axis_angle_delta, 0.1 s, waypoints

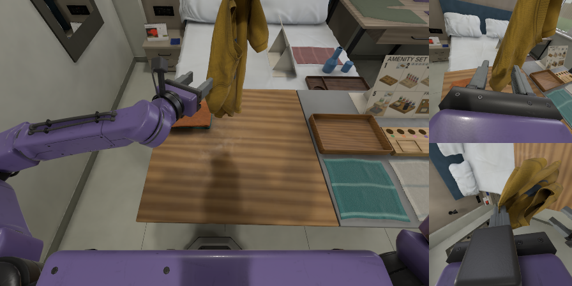R 604 -57 614, 70 -1 -71, -71 1 -70, 3. L 526 41 432, 88 -43 -21, -44 -90 0, 50. Base. Head 0 57. Camera 120 0 755, 54 0 -84, 0 -100 0

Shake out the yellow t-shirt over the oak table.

right position: 0.0 -0.1 0.0; rotation: 0.60 -0.70 0.40 0.7; gripper: 0.3
left position: 0.0 0.0 0.0; rotation: 0.99 0.13 0.00 0.3
base: 0.0 0.0 0.1
head: -0.7 -1.0
